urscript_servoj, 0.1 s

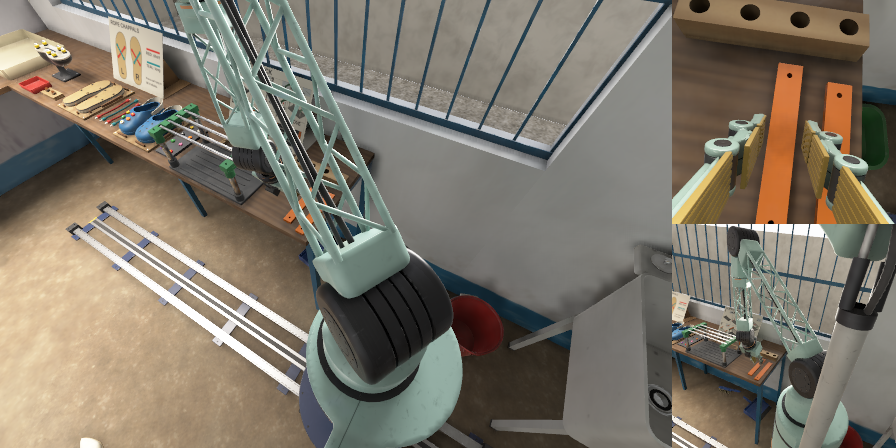R joints 28 51 138 -129 32 13, 476 -396 58, -1 -47 -88, -100 1 0, 43. Torso joints 244. Base. Camera 17 147 843, 29 -50 -81, -86 -50 0
servoj([0.4866, 0.8844, 2.4002, -2.2452, 0.5639, 0.2334])
rq_move(193)
set_torso([0.244])
set_base([0.000, 0.000, 0.0000])

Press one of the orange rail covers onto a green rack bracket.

servoj([0.4863, 0.9157, 2.3932, -2.2735, 0.5792, 0.2674])
